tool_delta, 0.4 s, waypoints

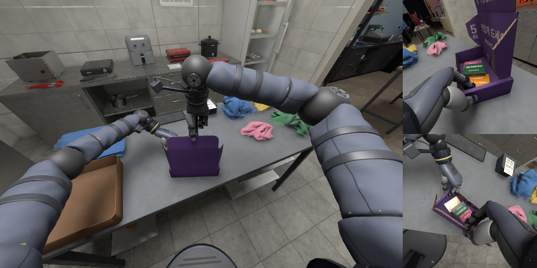R -27 338 331, 3 89 -46, -6 46 88, 0, tips 16 38 124, 23 50 125, 5 50 124, -10 41 57, -22 41 52. L -139 529 410, 16 90 -40, -98 12 -12, 3, tips 18 -37 124, 28 -54 126, 10 -55 125, -10 -42 56, -22 -42 51. Base. Camera 1418, 0 70 72, 100 0 0

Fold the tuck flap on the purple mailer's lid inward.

R501494524529500500500t501532485i498489496m500489495r500502498l500500500 L497502507500500500497t501466483i493516493m495516491r500499500l501501500 B500500500
